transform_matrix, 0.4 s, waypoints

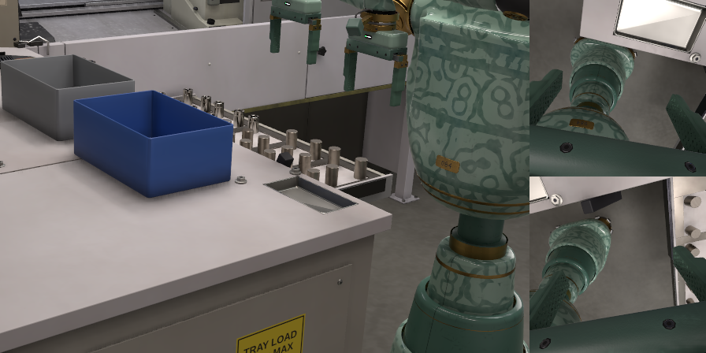R 286 -343 227, 0 0 -100, 0 -100 0, 110. L 345 -46 218, 0 0 -100, 0 -100 0, 110. Camera 1526 1044 628, -61 -71 -35, -77 63 5
right matrix: 1.000 0.002 0.001 0.286 0.002 -1.000 -0.001 -0.343 0.001 0.001 -1.000 0.227; gripper: 0.110
left matrix: 1.000 0.001 -0.001 0.345 0.001 -1.000 0.001 -0.046 -0.001 -0.001 -1.000 0.218; gripper: 0.110

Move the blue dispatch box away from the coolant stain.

right matrix: 0.985 -0.171 0.000 0.306 -0.171 -0.985 -0.001 -0.349 0.000 0.001 -1.000 0.224; gripper: 0.069
